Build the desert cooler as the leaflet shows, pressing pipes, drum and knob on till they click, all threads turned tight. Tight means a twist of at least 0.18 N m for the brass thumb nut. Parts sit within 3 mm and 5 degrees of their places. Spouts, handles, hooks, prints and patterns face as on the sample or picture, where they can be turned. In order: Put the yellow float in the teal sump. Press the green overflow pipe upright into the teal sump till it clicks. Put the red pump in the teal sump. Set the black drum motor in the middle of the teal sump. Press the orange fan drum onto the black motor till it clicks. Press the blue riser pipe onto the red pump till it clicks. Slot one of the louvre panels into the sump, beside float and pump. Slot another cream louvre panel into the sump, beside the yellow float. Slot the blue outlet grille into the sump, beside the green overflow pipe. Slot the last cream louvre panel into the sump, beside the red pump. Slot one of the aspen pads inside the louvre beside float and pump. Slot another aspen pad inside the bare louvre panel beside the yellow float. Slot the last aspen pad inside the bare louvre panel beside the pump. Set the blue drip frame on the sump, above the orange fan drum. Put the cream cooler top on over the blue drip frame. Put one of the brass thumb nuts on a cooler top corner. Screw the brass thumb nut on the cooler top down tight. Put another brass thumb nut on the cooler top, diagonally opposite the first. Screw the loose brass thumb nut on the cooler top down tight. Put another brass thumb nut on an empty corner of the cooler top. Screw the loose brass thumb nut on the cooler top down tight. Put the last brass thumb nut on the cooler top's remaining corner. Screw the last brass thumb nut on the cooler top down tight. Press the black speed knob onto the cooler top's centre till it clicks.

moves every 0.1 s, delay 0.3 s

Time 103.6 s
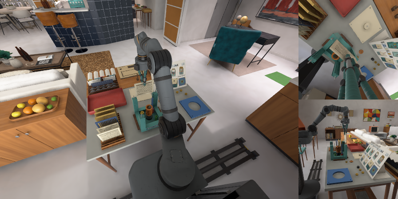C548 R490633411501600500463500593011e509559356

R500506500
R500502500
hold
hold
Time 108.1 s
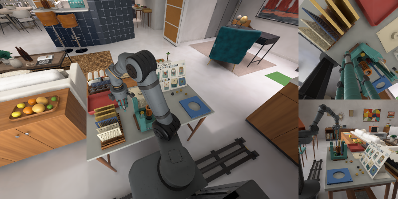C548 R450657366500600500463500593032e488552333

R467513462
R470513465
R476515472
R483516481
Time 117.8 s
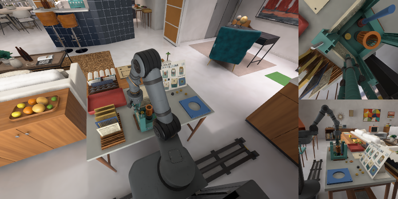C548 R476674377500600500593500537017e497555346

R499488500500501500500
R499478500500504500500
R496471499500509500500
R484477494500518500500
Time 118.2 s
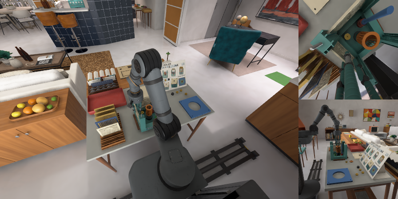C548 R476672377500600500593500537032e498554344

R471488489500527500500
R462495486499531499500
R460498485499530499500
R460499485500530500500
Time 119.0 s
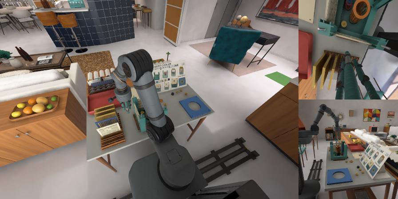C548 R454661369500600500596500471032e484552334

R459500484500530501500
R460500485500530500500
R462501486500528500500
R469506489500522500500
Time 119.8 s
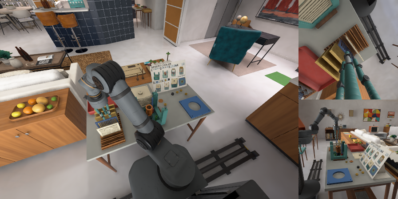C548 R421663357501600500542499409032e461559327

hold
hold
R500500500
hold
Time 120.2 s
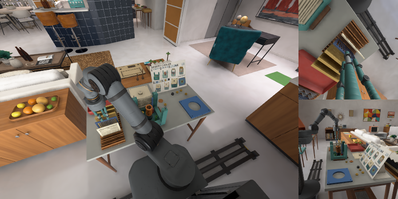C548 R419666356500600500537500407032e459560328

hold
R501507500
R501515500
R500521501
R500522501
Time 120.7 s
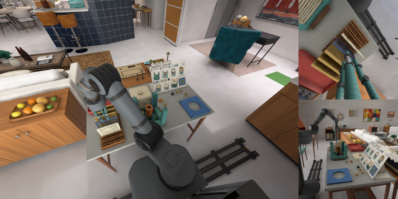C548 R419667356500600500537500407032e459561328

R500518500501500500500
R500512499
R500506499
R500502500
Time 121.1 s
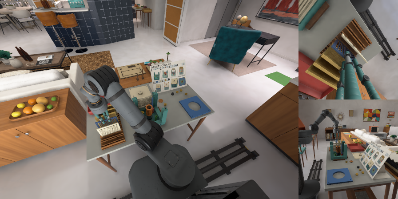C548 R420676356500600500537500407032e456564330

hold
hold
R500500500500500500468
hold
hold
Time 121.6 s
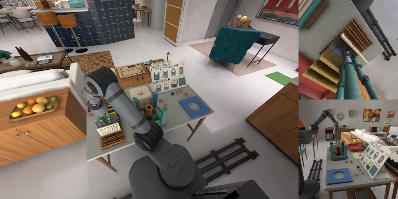C548 R419678356500600500537500407032e455565330

hold
hold
hold
hold
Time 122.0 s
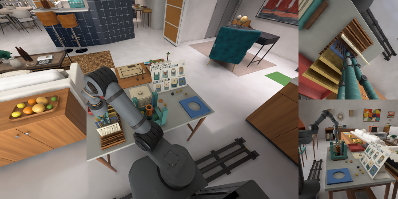C548 R419678356500600500537500407013e455565330

hold
R500499500
R500493500
R500485500
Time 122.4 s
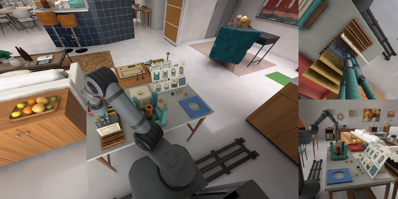C548 R419678356500600500537500407011e455565330

R500474500
R500463500
R500454500
R500450500
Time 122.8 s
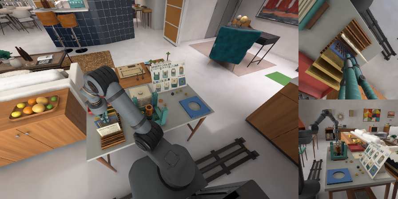C548 R419671356500600500537500407011e458562328

R500448499
R500448499
R502448500
R507450501
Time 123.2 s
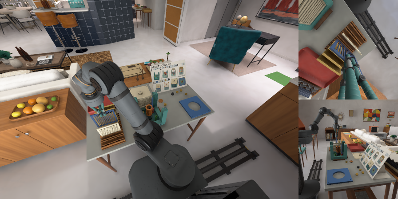C548 R419650356500600501537501407011e465555324

R520457501499500500500
R534466502
R544478503
R551488504
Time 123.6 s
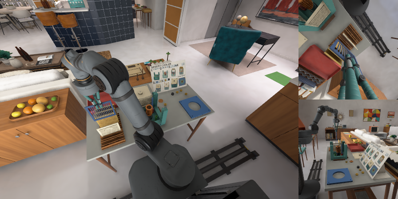C548 R424629357500600501537501407011e471551321

R553492504
R553493503e538492492
R553493503e537494492
R553493504500500499500e535495491
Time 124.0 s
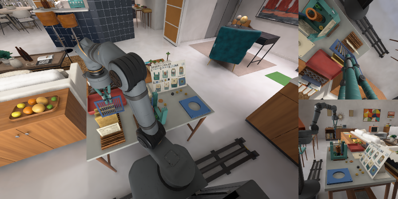C548 R444621358499600500537501407011e487545317

R552493504
R553493503
R553492503
R553492504
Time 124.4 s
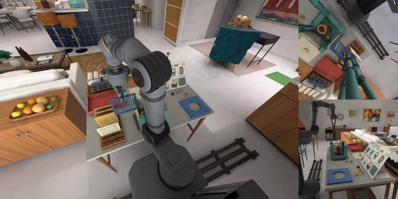C548 R466618359499600501537501407011e504543312

R553493504
R552494504
R550501503500500499500
R545509503
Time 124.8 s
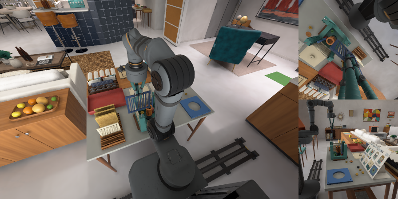C548 R490614361499600501537501407011e516543307

R529519502
R513525502
R503521501
R500513500
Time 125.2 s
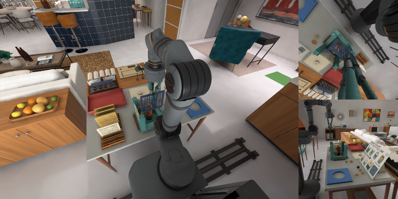C548 R507618362499600500537501407011e522543304

R500505499
R500501500
R500500500
hold
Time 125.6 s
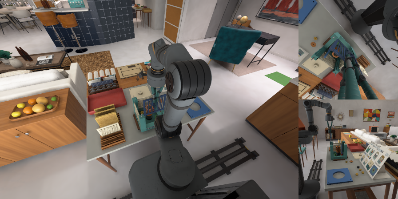C548 R509625362500600500537500407011e522543304

hold
R500504499
R501508499
R501508500
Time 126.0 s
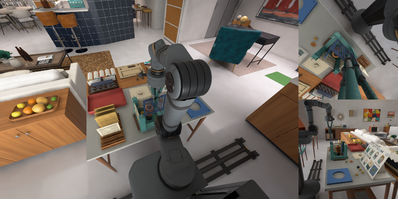C548 R509625362500600500537500407011e522543304

R500506500
R500508500
R500509500
R500506500
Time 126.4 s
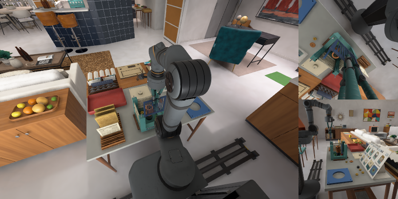C548 R509628362500600500537500407011e522543305

hold
hold
hold
R500505500
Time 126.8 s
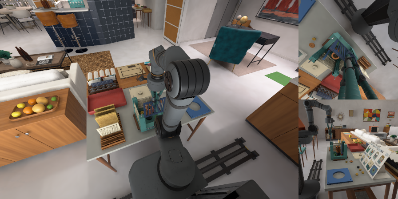C548 R509631362500600500537500407011e521543305

R500512500
R500522500
R500531500
R501537500
R501538500
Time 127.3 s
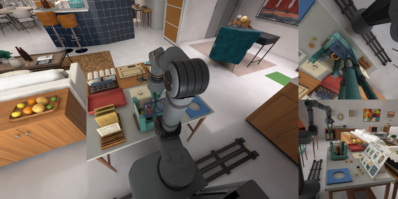C548 R509634362500600500537500407011e521543307

R500537500
R500537500
R501533500
R501527501
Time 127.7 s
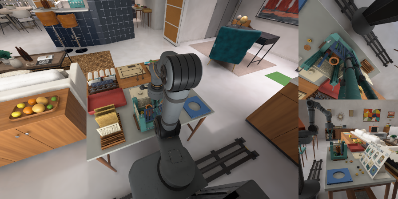C548 R509651361500600500537500407011e518543316

R501520501500500499500e489504519
R501514501e484504512
R501510501e486503508
R501508500e490502506
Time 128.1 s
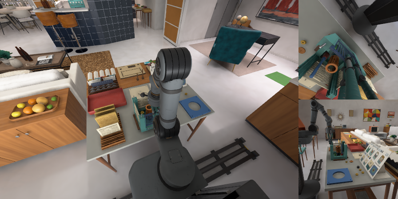C548 R509664361500600500537500407011e514544326

hold
hold
R501503501
hold
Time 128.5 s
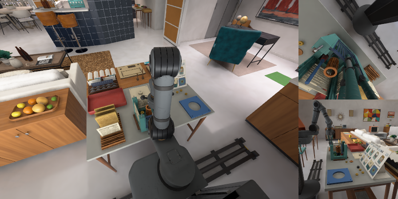C548 R509668362500600500537500407011e510545329

R501503501500500500521
R501502501
hold
R500499500
R500497499
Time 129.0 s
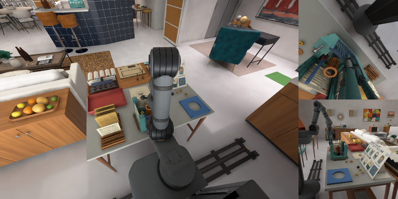C548 R509668362500600500537501407015e510545329

R500492499
R500486500
R500474500
R498462500
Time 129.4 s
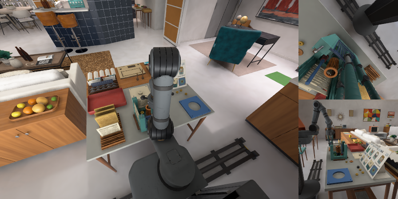C548 R509668361500600500537500407032e510545327

R489456498
R478458496
R463476493
R451494491
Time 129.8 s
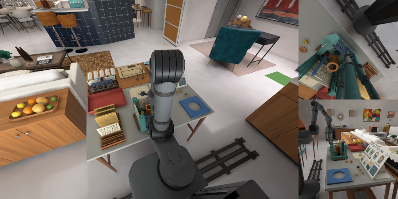C548 R508654362500600501537501407032e511543313

R445505490
R445508491
R446509491
R446509490
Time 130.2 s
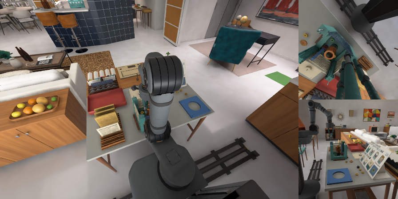C548 R491646358501600501537500407032e503543309

R446509490
R446509490
R446508491500500501500
R446508491
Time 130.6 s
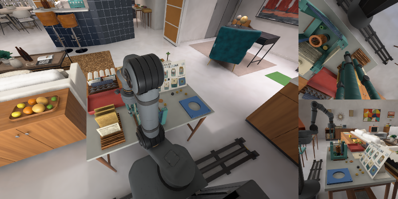C548 R468650354501600500537500407032e490544312

R446509491
R447511491
R451518492
R458525493
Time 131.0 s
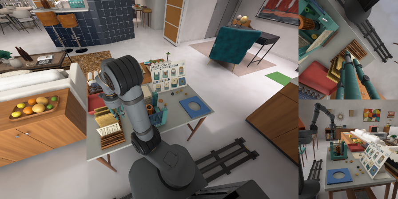C548 R444654350501600500537499407032e475548314

R475530496
R491532500
R499525501
R501515501
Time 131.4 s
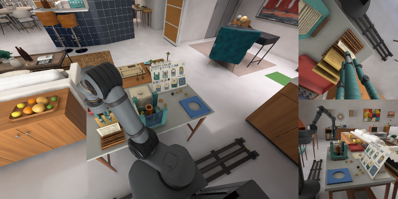C548 R424663347501600500537499407032e460555317

R500506501
hold
hold
R501504500
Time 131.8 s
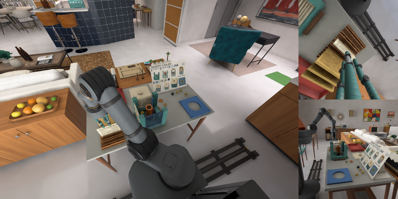C548 R423672346500600500537500407032e457558319

R500509500
R500515500
R499519500
R500519500
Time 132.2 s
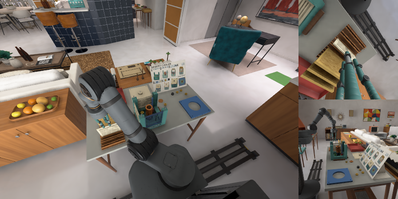C548 R423674347500600500537500407032e456559320

R500516500
R500512500
R500508500
hold
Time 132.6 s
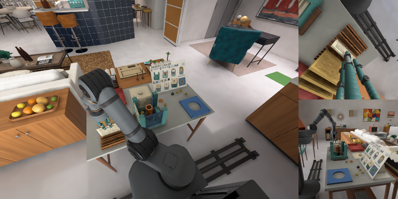C548 R423681347500600500537500407032e453563322

R500501500
R500500500
hold
R500500500500500500468
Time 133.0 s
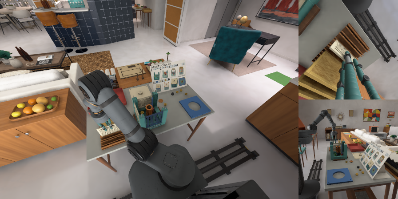C548 R423684347500600500537500407032e452564323

hold
hold
hold
hold
hold
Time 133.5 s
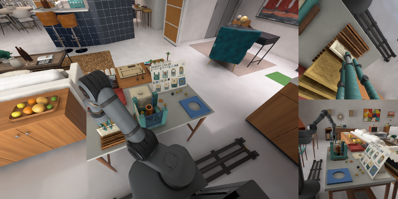C548 R423684347500600500537500407022e452564323

hold
hold
R500499500
R500493500
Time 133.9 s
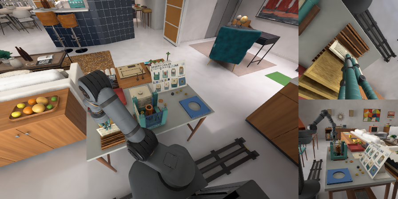C548 R423684347500600500537500407012e452564323

R500484500
R500470500500497500500
R500459500500493500500
R500451500500490500500
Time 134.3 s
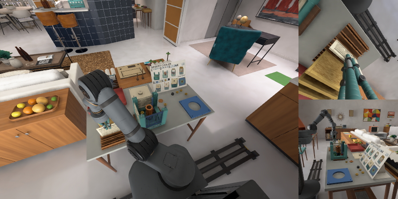C548 R423681347500600500537500407011e453562322

R501446500499487500500
R505445502499485500500
R509447504499484499500
R516449508500483499500
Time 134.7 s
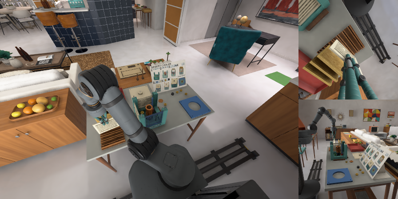C548 R423660347499600500550501413011e462554316

R523453512500482500500
R532460516499482500500
R539467519499483500500
R544476522500483499500
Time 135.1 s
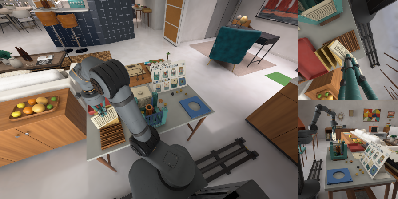C548 R430638350500600501570501429011e474548313

R546482523500484499500
R548486524500485499500
R549489525500486499500
R549490525500486499500
